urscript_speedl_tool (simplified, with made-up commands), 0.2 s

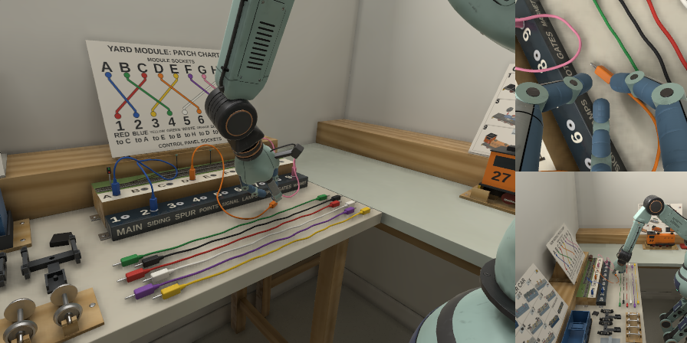R 40 274 656, 33 79 52, -43 62 -66, 21, tips 0 -19 147, 16 9 147, -16 10 147. Base. Camera 326, 1 33 94, 100 -4 0

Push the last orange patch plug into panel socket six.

speedl(in_tool([-0.009, -0.013, 0.103, 0.00, -0.15, -0.21]), a=5)
rq_move(217)
set_thumb([0.000, 0.000, 0.000])
set_index([0.000, 0.000, 0.000])
set_middle([0.000, 0.000, 0.000])
set_base([0.000, 0.000, 0.00])
